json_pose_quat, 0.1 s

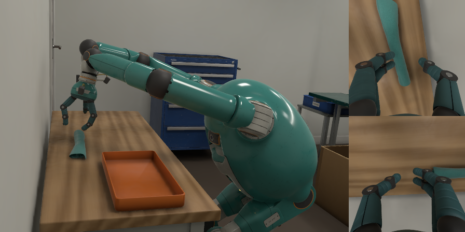R 626 -183 93, 0 -1 -100, 0 100 -1, 25, tips 0 -22 145, 12 21 147, -12 20 147. L 674 4 79, 25 17 -95, 94 -26 20, 50, tips 0 34 146, 12 -33 147, -12 -33 146. Base. Camera 683 1329 422, -26 -94 -22, -97 25 7
{"right": {"position": [0.626, -0.183, 0.093], "rotation": [0.000, -0.002, 1.000, -0.004], "gripper": 0.025, "thumb": [0.000, -0.022, 0.145], "index": [0.012, 0.021, 0.147], "middle": [-0.012, 0.020, 0.147]}, "left": {"position": [0.674, 0.004, 0.079], "rotation": [0.008, 0.780, 0.607, 0.152], "gripper": 0.050, "thumb": [0.000, 0.034, 0.146], "index": [0.012, -0.033, 0.147], "middle": [-0.012, -0.033, 0.146]}, "base": [0.000, 0.000, 0.000]}

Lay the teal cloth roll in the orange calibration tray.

{"right": {"thumb": [0.000, -0.021, 0.145], "middle": [-0.012, 0.021, 0.147]}, "left": {"position": [0.664, 0.009, 0.074], "rotation": [0.008, 0.728, 0.684, 0.043]}}
